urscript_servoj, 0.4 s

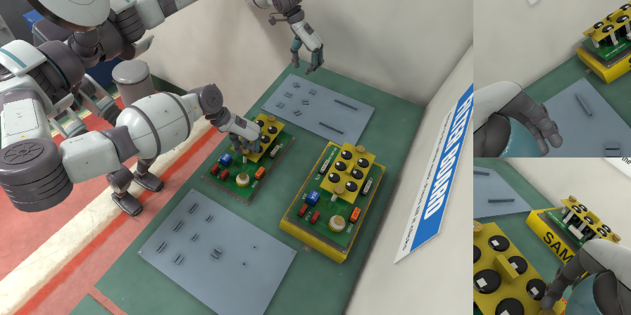R joints 144 29 -105 114 63 -62 73, 725 74 896, 3 1 -100, 93 37 3, 5, tips 12 40 154, 33 75 155, 9 56 87. L joints 148 81 -99 108 79 -67 30, 726 486 975, 1 -1 -100, -100 0 -1, 29, tips 22 -33 153, 34 -82 155, 9 -83 154. Torso joints 269. Base. Camera 1031 -477 1721, -31 50 -81, 84 54 2
servoj([2.5152, 0.5072, -1.8345, 1.9864, 1.1069, -1.0887, 1.2778]) # right
rq_move(244) # right
set_thumb([0.012, 0.040, 0.154]) # right
set_index([0.033, 0.075, 0.155]) # right
set_middle([0.009, 0.056, 0.087]) # right
servoj([2.5878, 1.4108, -1.7340, 1.8865, 1.3842, -1.1674, 0.5226]) # left
rq_move(193) # left
set_thumb([0.022, -0.033, 0.153]) # left
set_index([0.034, -0.082, 0.155]) # left
set_middle([0.009, -0.083, 0.154]) # left
set_torso([0.269])
set_base([0.000, 0.000, 0.0000])

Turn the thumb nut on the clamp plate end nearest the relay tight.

servoj([2.5153, 0.5068, -1.8345, 1.9873, 1.1064, -1.0896, 1.2795]) # right
rq_move(255) # right
set_thumb([0.025, 0.046, 0.151]) # right
set_index([0.025, 0.070, 0.153]) # right
rq_move(192) # left
set_middle([0.009, -0.082, 0.154]) # left
set_base([0.000, 0.000, 0.0002])
